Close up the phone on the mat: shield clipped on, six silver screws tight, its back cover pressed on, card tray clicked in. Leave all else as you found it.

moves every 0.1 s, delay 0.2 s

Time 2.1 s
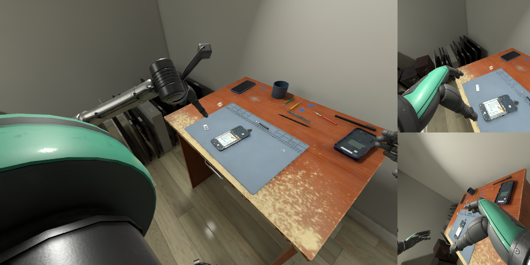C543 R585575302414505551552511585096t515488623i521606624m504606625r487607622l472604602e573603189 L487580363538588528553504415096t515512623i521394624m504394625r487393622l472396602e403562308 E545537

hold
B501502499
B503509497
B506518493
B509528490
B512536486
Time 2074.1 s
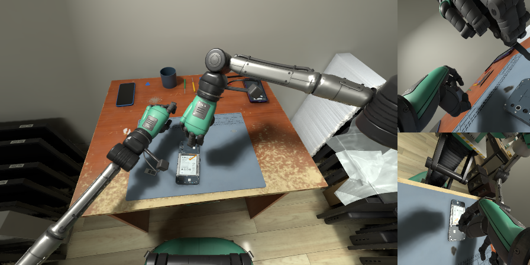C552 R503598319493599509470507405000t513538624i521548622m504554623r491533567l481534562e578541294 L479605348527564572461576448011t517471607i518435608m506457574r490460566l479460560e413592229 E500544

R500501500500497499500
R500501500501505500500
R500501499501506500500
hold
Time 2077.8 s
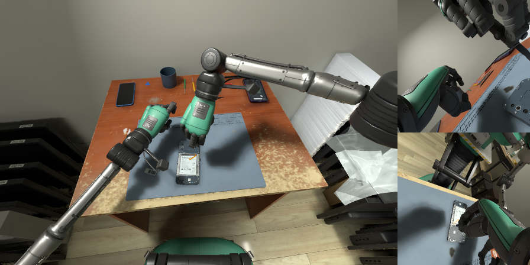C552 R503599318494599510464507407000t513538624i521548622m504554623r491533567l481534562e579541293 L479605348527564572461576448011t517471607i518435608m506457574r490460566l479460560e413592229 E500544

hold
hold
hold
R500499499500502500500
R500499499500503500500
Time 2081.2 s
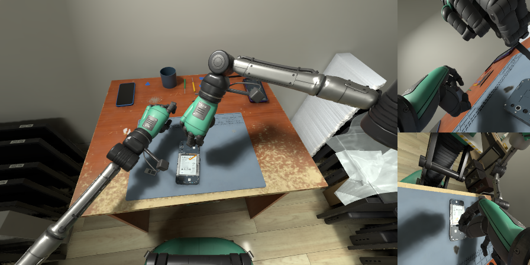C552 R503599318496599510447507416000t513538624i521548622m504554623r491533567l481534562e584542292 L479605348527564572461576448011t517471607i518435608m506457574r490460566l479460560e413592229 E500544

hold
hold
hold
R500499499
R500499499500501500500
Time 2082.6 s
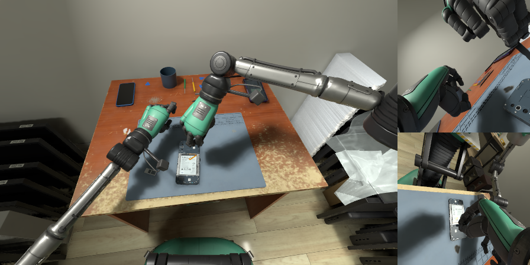C552 R503599318497599511442507419000t513538624i521548622m504554623r491533567l481534562e585542291 L479605348527564572461576448011t517471607i518435608m506457574r490460566l479460560e413592229 E500544

hold
R500500499
hold
hold
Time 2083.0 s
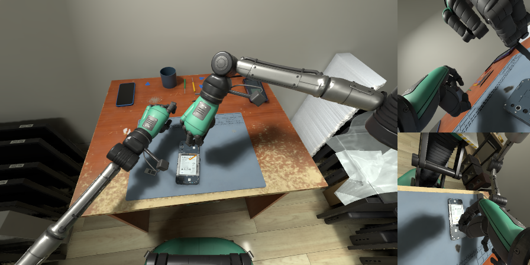C552 R503599318497599511439507421000t513538624i521548622m504554623r491533567l481534562e585542291 L479605348527564572461576448011t517471607i518435608m506457574r490460566l479460560e413592229 E500544

hold
R500500500500502500500
R500500500500504500500
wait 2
R500499500500502500500e501496500
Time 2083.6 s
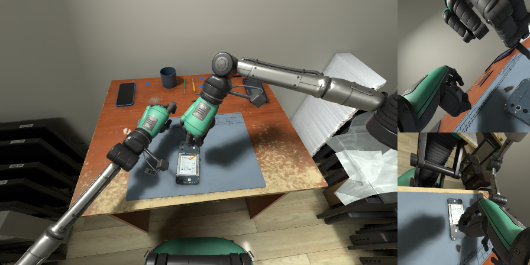C552 R503599318498599511437507423000t513538624i521548622m504554623r491533567l481534562e586542291 L479605348527564572461576448011t517471607i518435608m506457574r490460566l479460560e413592229 E500544

R500500500500504500500
hold
R500500499
hold
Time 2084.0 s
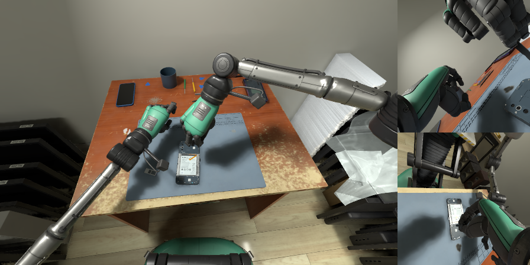C552 R503599318498599511434507425000t513538624i521548622m504554623r491533567l481534562e587541290 L479605348527564572461576448011t517471607i518435608m506457574r490460566l479460560e413592229 E500544

hold
hold
R500500500500502500500
R500500500500504500500
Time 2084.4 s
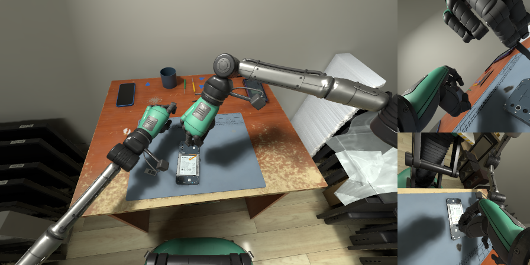C552 R503599318498599511434507425000t513538624i521548622m504554623r491533567l481534562e587541290 L479605348527564572461576448011t517471607i518435608m506457574r490460566l479460560e413592229 E500544

hold
hold
R499499499500502500500
R498499498500504500500
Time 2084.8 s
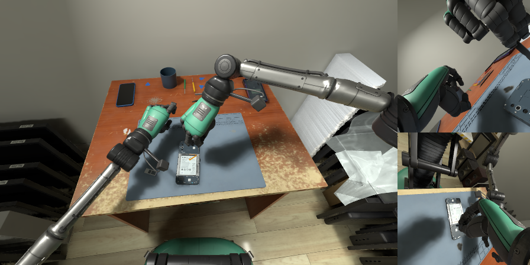C552 R503599318498599511431507427000t513538624i521548622m504554623r491533567l481534562e588541290 L479605348527564572461576448011t517471607i518435608m506457574r490460566l479460560e413592229 E500544

hold
hold
hold
R500500500500502500500
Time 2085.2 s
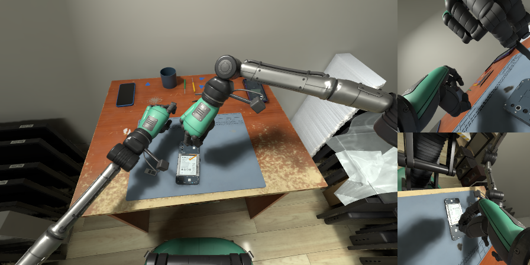C552 R503599318499599511429507430000t513538624i521548622m504554623r491533567l481534562e588541290 L479605348527564572461576448011t517471607i518435608m506457574r490460566l479460560e413592229 E500544

R500500500500504500500
hold
hold
R500499500500502500500
R500499500499504500500
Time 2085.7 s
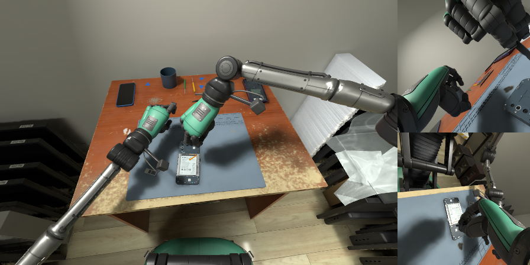C552 R503599318499599511427507432000t513538624i521548622m504554623r491533567l481534562e589541289 L479605348527564572461576448011t517471607i518435608m506457574r490460566l479460560e413592229 E500544

hold
R500500500500501500500
hold
hold
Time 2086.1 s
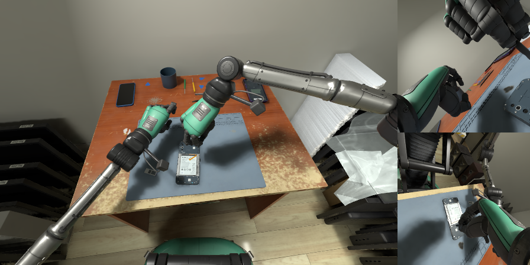C552 R503599318499599510424506435000t513538624i521548622m504554623r491533567l481534562e589541289 L479605348527564572461576448011t517471607i518435608m506457574r490460566l479460560e413592229 E500544

hold
R500500500500501500500
hold
R500499500500498500500
R501498500500492500500
R501498500500484500500
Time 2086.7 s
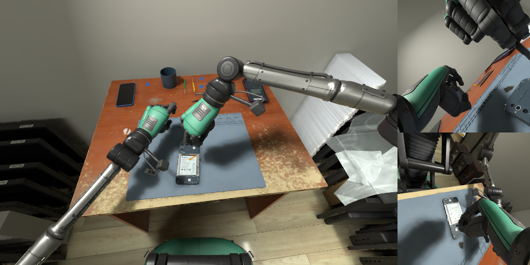C552 R503599318500599510424506435000t513538624i521548622m504554623r491533567l481534562e589542289 L479605348527564572461576448011t517471607i518435608m506457574r490460566l479460560e413592229 E500544

R501498501500476500500
R501499502501467500500e476497511
R502500502501461500500
R502500502501464500500
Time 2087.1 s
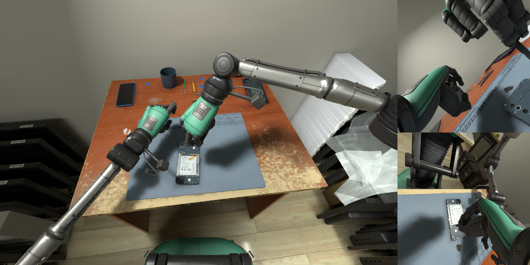C552 R503598318497599510442506419000t513538624i521548622m504554623r491533567l481534562e583542292 L479605348527564572461576448011t517471607i518435608m506457574r490460566l479460560e413592229 E500544

R501500501500471500500
hold
R500501500500497500500
R500501500500505500500
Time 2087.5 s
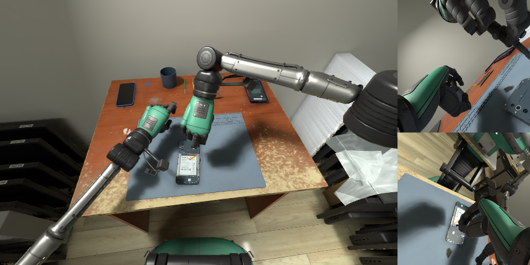C552 R503598319492599508485507401000t513538624i521548622m504554623r491533567l481534562e575541295 L479605348527564572461576448011t517471607i518435608m506457574r490460566l479460560e413592229 E500544

R500501499500507500500
Re504497500
hold
hold
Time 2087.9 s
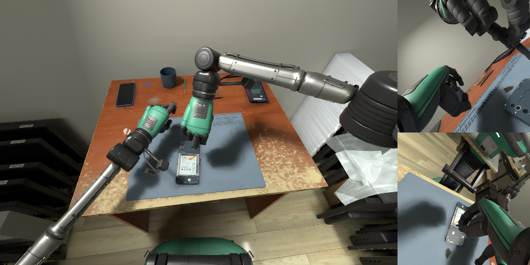C552 R503599319493599509479507402000t513538624i521548622m504554623r491533567l481534562e576541294 L479605348527564572461576448011t517471607i518435608m506457574r490460566l479460560e413592229 E500544

hold
R500500500500502500500
R500500500500504500500
hold
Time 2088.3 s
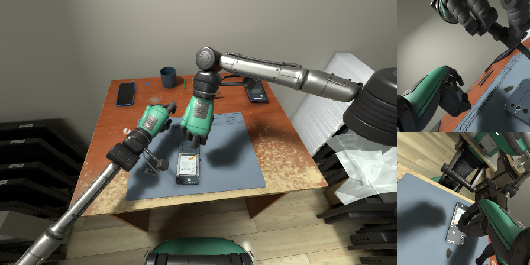C552 R503599319493599509478507403000t513538624i521548622m504554623r491533567l481534562e576540294 L479604348527564572461576448011t517471607i518435608m506457574r490460566l479460560e413592229 E500544

hold
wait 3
R500501500
hold
hold
